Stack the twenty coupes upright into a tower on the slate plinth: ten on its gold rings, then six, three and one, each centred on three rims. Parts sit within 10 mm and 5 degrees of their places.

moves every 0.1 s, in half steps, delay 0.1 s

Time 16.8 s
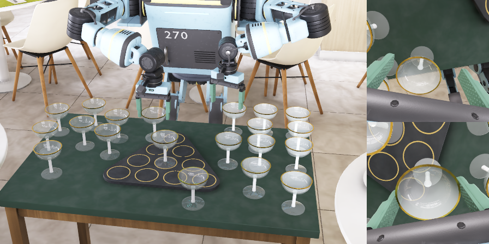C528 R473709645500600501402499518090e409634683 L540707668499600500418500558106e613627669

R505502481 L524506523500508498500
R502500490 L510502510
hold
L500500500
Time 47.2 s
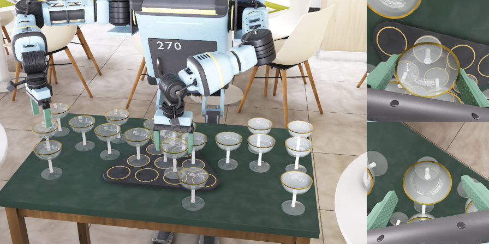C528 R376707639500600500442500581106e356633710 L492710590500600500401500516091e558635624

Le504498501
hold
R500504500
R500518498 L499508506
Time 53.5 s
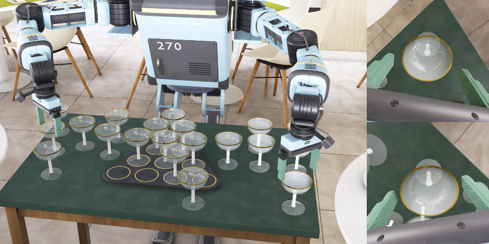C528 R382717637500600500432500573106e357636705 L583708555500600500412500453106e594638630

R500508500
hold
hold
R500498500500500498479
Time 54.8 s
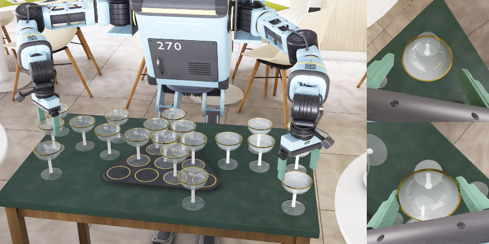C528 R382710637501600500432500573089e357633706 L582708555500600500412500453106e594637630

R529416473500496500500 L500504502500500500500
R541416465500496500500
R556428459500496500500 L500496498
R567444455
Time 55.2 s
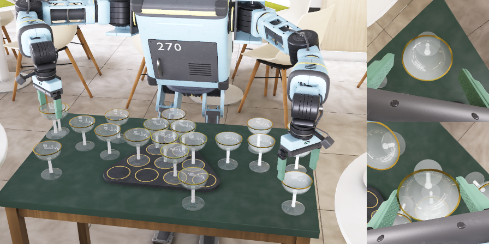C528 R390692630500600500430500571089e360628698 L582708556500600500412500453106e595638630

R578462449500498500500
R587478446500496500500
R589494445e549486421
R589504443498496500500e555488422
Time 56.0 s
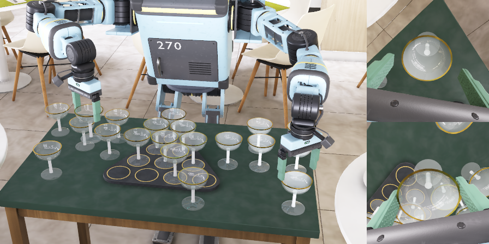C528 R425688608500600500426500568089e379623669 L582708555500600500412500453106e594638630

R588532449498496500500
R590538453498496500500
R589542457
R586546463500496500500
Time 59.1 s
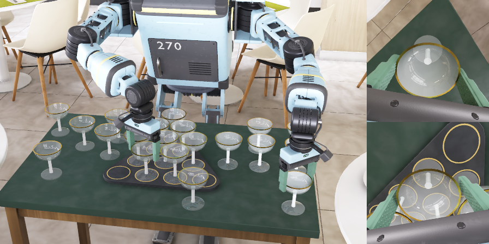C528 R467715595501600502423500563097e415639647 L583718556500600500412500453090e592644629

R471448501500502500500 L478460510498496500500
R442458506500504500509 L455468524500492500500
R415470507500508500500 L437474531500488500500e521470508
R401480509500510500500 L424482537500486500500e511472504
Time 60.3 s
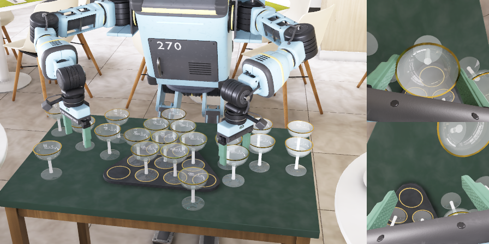C528 R411705601500600500435500576106e380633667 L536708579500600500427500432090e592632629

R403512511500510500500e470500533 L425506535500486500500
R413508507500510502500 L436504529500486500500
R438508507 L456504521500490500500
R460504505500504500500 L474502512500494502500
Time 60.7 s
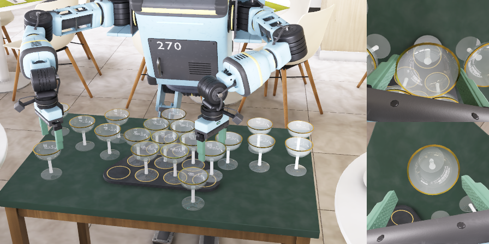C528 R391707603500600500440500580106e373633674 L520709586501600500435500424090e583632626

R482502501 L489500506
hold
hold
hold
R500516498 L495510503
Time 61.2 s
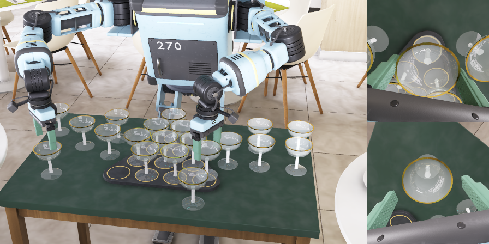C528 R387708603500600500441500581106e372634676 L518710587500600499436499423090e581633626

R500534498 L491520506502500500500
R498542498 L491524506
R498538498 L493522505500500502500
R500528500 L497516504
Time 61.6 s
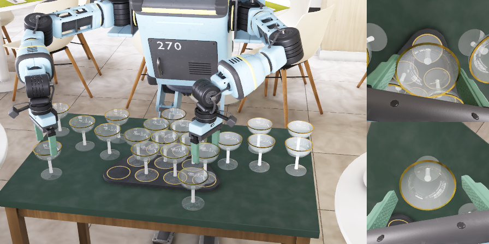C528 R387714603500600500441500581106e373637675 L516713588499600500436500423090e580635625

R500516500
R500508500 L500502500
hold
hold
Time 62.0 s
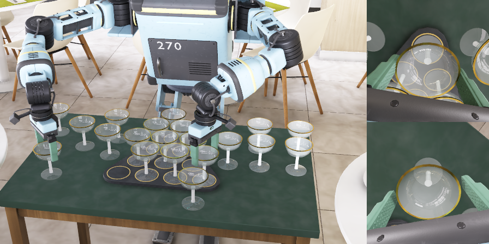C528 R387718603500600500441500581106e374639674 L516715589499600500436499423090e580636625

R500500500500500500479 L500502500500500500510
hold
hold
hold
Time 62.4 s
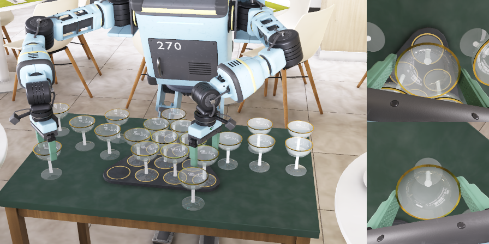C528 R387718603500600500441500581089e374639674 L516716589499600500436499423100e580636625

hold
hold
R500482500 L500474500e502480500
R504466501500502500500 L501452504e506468501
R529462499500504500500 L510450514
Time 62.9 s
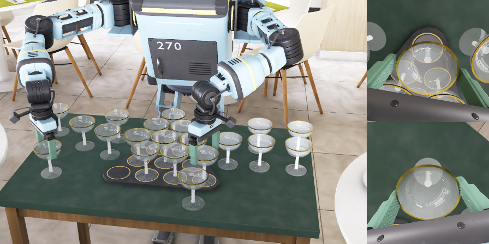C528 R387716603500600500441500581089e373638675 L516712589499600500436499423100e580635625

R557472498500506500500 L520466526500500498506
R583480492500510500500 L530476538
R597486493500514500500e528486468 L538484547
R605490492500514500500e535486464 L543492554
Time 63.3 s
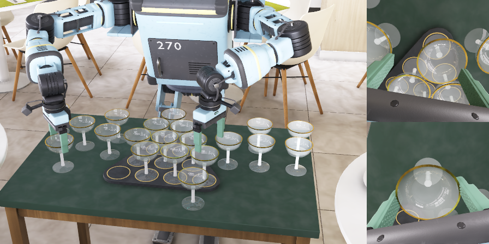C528 R401710602500600500447500585089e375635672 L521705595499600500436499423106e586629627

R609492493500514500500 L544498559
R609498495500512500500 L544504559
R607498493500512500500 L543508556e550492525
R598500495500514498500 L538512549500498498500e539496521
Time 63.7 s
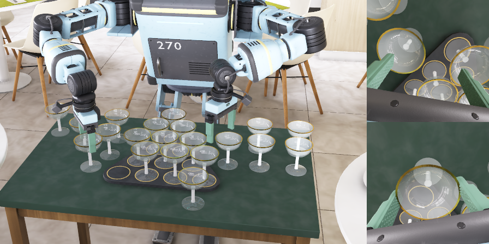C528 R425709600499600500456500590089e384634664 L530705608499600500436499423106e599628632

R584502497500514498500 L531514542
R560502496498510500500 L521514530
R535500496498506500500 L513510517
R516498499
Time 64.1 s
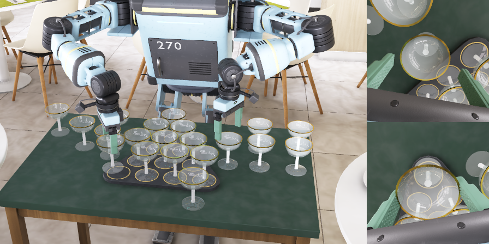C528 R441709599500600500464500593089e393634657 L536707616500600500437500422106e606628636

L502502502
hold
hold
R506510503 L500516500
R511520506 L500534500
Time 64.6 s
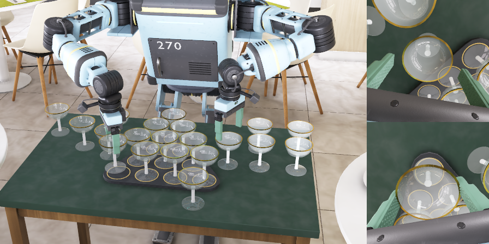C528 R442709599500600500464500593089e394634656 L537708617500600500437500422106e607628637

R511524506 L500542500
R508522503 L500538500
R504516503 L502528500
R500508500 L500516500
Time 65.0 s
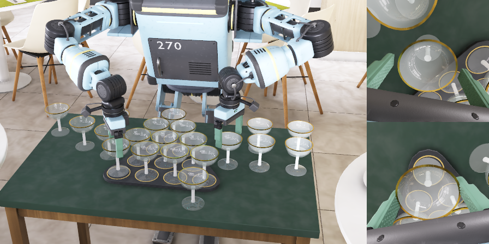C528 R444714600500600500464500593089e395637656 L537716617500600500437500422106e606633636

L500508500
hold
hold
R500502500500500500511 L500498500500502500479
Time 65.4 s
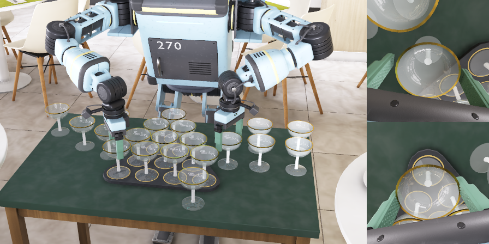C528 R444715601500600500464500593089e396637655 L537718617500600500437500422106e606634636

hold
L498500500500500500500
hold
hold
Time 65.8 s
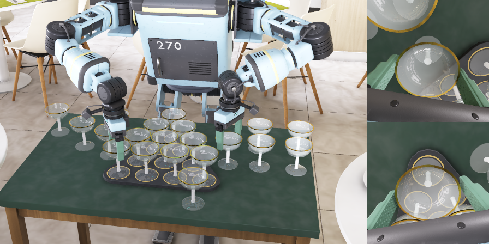C528 R444715601500600500464500593100e396638655 L537718617500600500437500423092e606634636

L500500500
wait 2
R500476500 L500472500e504480503
R498454502 L500444500e507466505
R496452511e486468508 L500420502e510460510
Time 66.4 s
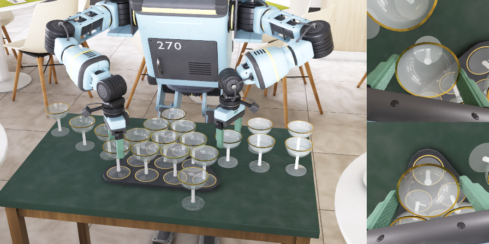C528 R444712600500600500464500593100e395637656 L537714617500600500437500423091e606632636

R491466525500500500506 L499410504e508462510
R488474534 L489404504e499456506
R484486544 L476406510e490456500
R481488547e481486515 L459414511e473454491
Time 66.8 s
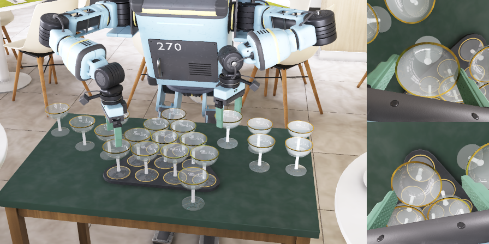C528 R442705607500600500464500593106e390632659 L535694618500600500437500423091e608624638

R478498555e462496530 L447434513e456464484
R477502559e457498535 L429454510e439472475
R477502561 L415470507e422480468
R478502555 L408486504e414484468
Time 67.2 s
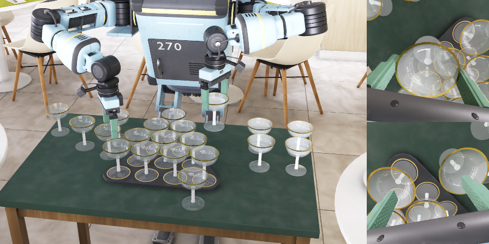C528 R438704619500600500464500593106e382629666 L522681620500600500437500423091e599615634

R480510553 L408504502e414496470
R483514548 L414510501e419506475
R487512536 L423508498e424504482
R491516529502500502500 L445514500e445508488
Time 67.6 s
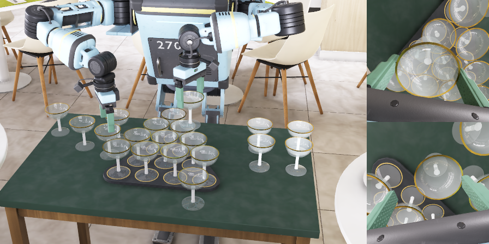C528 R434706630501600500464500593106e375628673 L503682620500600500437500423091e580613628

R495506515 L465506500e469502494
R499504508 L486504500e488502498
R500502502 Le498500500
hold
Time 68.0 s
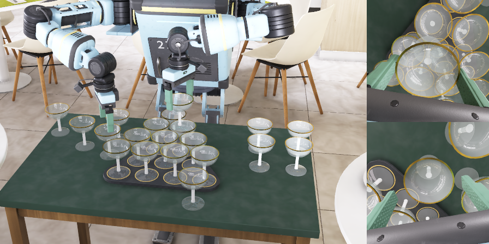C528 R433708633500600500464500593106e373629675 L496683620500600500437500423091e572614626

hold
R500518500 L502510500
R500534500 L502520498
R498540500 L500524498
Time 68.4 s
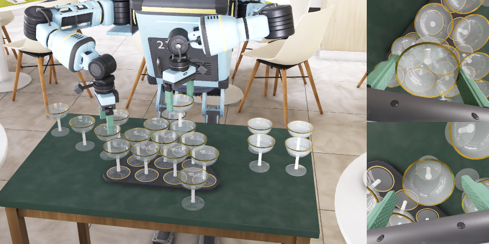C528 R433710633500600500464500593106e373630675 L496685620500600500437500423091e572615626

R500538500 L500520498
R500528502 L500514500
R500516500 L500508500
hold
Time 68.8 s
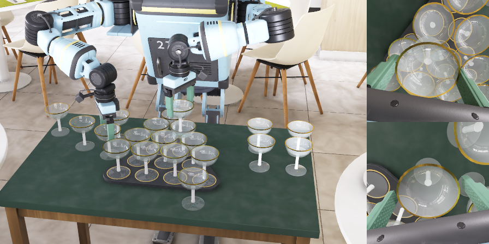C528 R433717633500600500464500593106e374635674 L496689620500600500437500423091e571618626

R500502500
R500500500500500500479 L500502500500500500510
L500502500500500500509
hold
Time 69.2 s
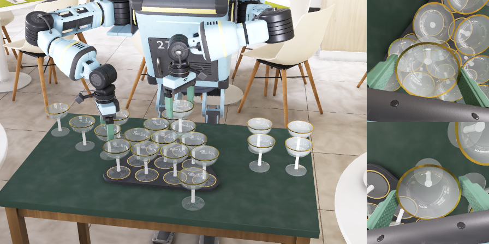C528 R433718633500600500464500593092e374635674 L496689620500600500437500423101e571618626

R500500500
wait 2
R500472500 L500476500
R500442500 L503452496
R500420500 L510448475500506500500
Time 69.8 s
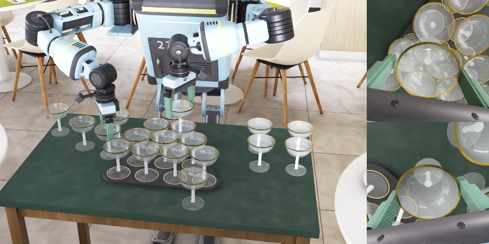C528 R433716633500600500464500593091e374634674 L496687620500600500437500423100e572617626

R502412502e497480508 L519462451500512500506e513484506
R512408502e499454508 L522480425500518500500e509498504
R522412504e508444499 L522498410500520500500e501516496
R537418498e518452489 L521518404500522500500e495522493
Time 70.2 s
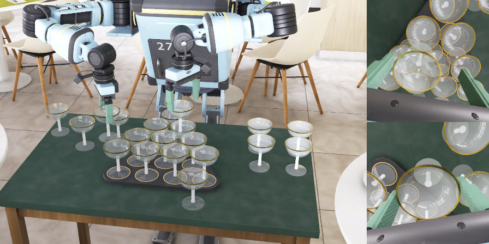C528 R434697634500600500464500593091e372626676 L500679610500600500430500428106e574614627

R549436497e529468475 L519542404500522500500e485536491
R565454489e542474461 L515554405500522500500e473540489
R578470484500502498500e554480451 L511558406500524500500
R585486479e562486446 L510566410500524500500
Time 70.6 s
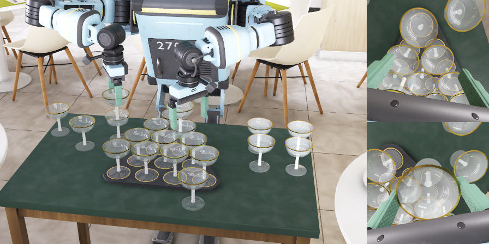C528 R446682632499600500465500594091e382617668 L504688586500600501418501443106e568623624

R586498475e569494445 L507568414498522502500
R578506475e563502452 L506568424498522502500
R567508477e558502462 L504560430498520500500
R550508484e543500473 L501548447498516500500
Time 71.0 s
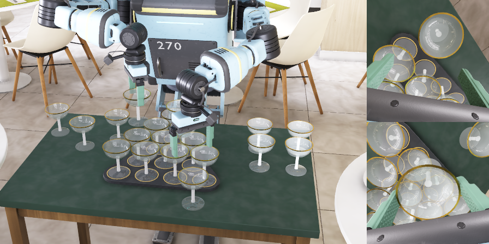C528 R464682627500600501465499594091e396616657 L506702568500600501409500457106e556635624

R532506490 L500534465498512500500
R517504495 L500518480498508500500
hold
R500498500
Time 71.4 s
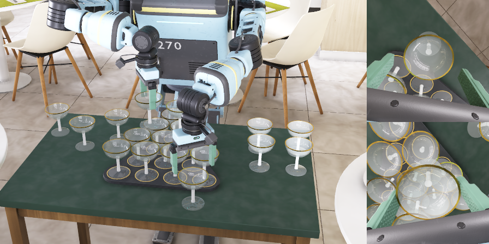C528 R470683625500600500465500594091e401617655 L507708562500600501406501465106e548640625

hold
hold
R504506499 L500514500
R509516497 L500530498
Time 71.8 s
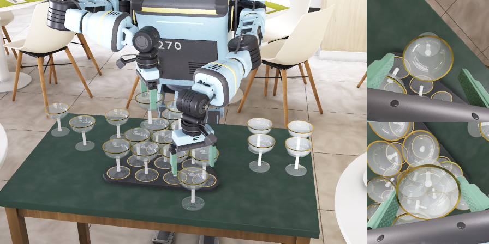C528 R470683625500600500465500594091e401617655 L507708561500600500406500465106e548640625

R509524496 L500540500
R509524497 L500540500
R506516499 L500532500
R502508500 L500520500
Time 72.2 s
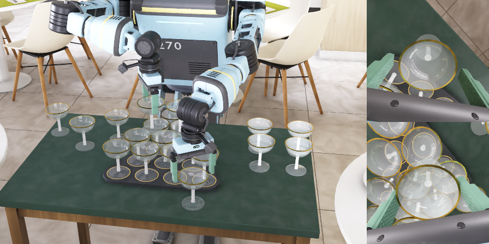C528 R472688624500600500465500594091e402619653 L507716561501600500406501465106e545645626

L498510500
hold
hold
R500502500500500502510 L502498500500498502479
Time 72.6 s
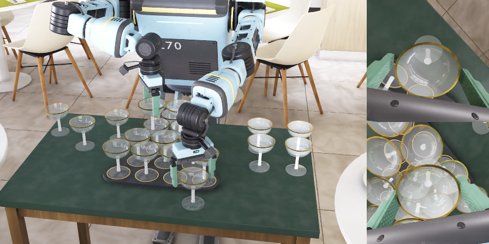C528 R472689624500600500465500594091e403620653 L507719561500600500406501465106e543647627

R500502500500500502509
L500500500500500500500
hold
hold
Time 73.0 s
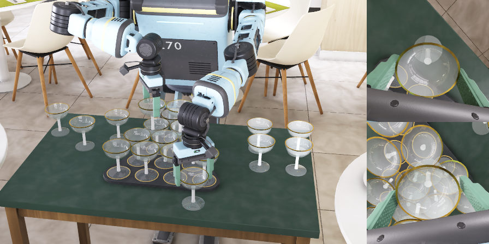C528 R472689624499600500465500594100e403620653 L507718561500600500407500464092e545646626

L500500500500500500493
L500500500500500500504
hold
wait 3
R500476500 L500472500
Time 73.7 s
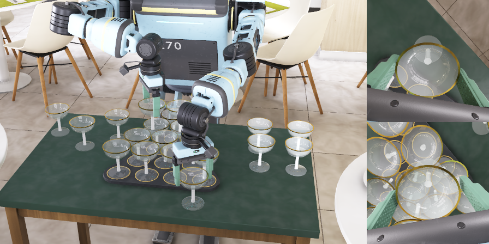C528 R472689624499600500465500594100e403620653 L507719561500600500407500464091e544646626

R496454501 L500442500
R475450504 L500418500500506500500
R448464509500500500506 L500412502500510500500
R425480513 L492412509500514500500e523444496
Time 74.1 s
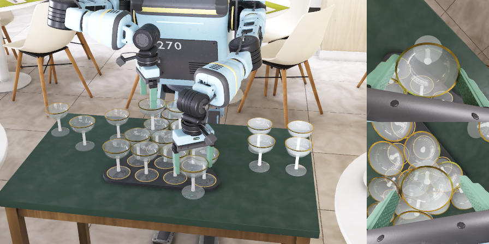C528 R467679625499600500465500594106e398615657 L507703561500600500405500468091e549638625

R411494519e426498550 L484418520500518500500
R404512525e425506556 L476428532500520500500
R403526529e424514562 L470438541500520500500
R405540534 L465454551502520500500
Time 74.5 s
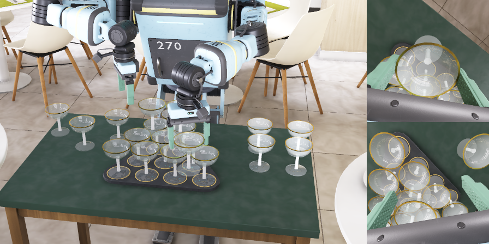C528 R449681629500600500465500594106e385616666 L503688566500600499402500480091e553629624

R409546534 L460462556502520500500
R412554537 L454478565500520500500
R416558538 L453488569500518500500
R418558538 L455498571500518500500
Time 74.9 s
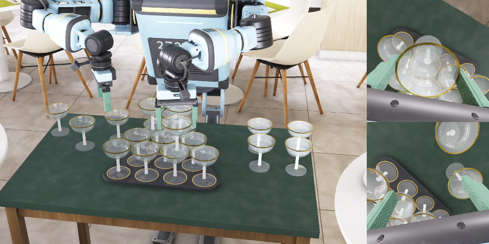C528 R429691637500600500465500594106e370623681 L493682580500600499400500495091e556623624

R420560540 L455502569500520500500
R428556538e467524569 L458508564502520498500e487496502
R439548532e475516559 L464508554502518498500e485492503
R457532523 L477508539500514500500
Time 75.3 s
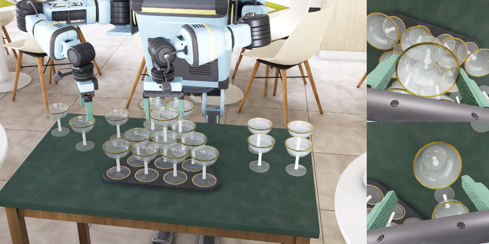C528 R413704646500600500465500594106e360630697 L484682594500600500400500510091e554622625

R475520514 L486504522500510500500
R489510506
L498500502
hold
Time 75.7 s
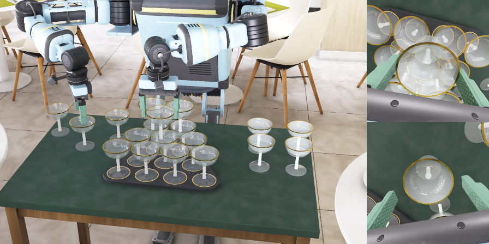C528 R408708648500600500465500594106e358632703 L481683598500600500401500516091e553621625

hold
R500516500 L501508506
R502534500500498500500 L502518511
R502540500 L502522511
R500538500 L501522508
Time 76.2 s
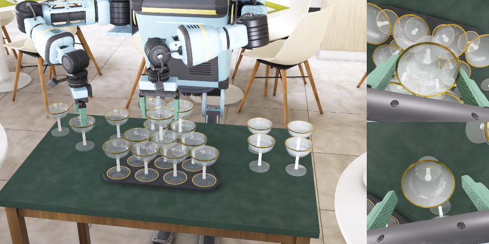C528 R408711648500600500465500594106e358633702 L481685600500600500401500516091e553622625

R500528500 L501516504
R500516500
R500508500 L500502500
hold
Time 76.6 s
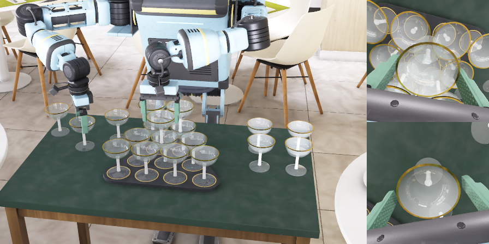C528 R408717648500600500464500593106e359635701 L481688601500600500401500516091e554624625

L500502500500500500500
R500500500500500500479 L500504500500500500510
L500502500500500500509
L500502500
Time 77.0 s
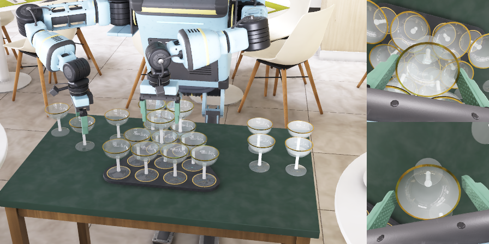C528 R408718649500600500464500593100e359636701 L481689601500600500401500516100e554624625

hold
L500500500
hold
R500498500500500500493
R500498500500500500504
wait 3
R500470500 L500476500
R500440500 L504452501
